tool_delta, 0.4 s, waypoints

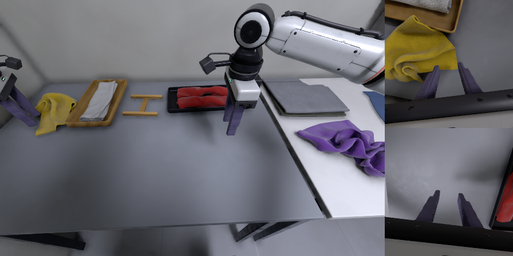R 112 347 326, 0 100 0, -4 0 100, 46. L -579 399 409, -1 100 2, 41 2 -91, 46. Base. Head 0 48. Camera 466, 0 74 67, 100 0 0

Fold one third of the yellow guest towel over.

L500499550 B500500500
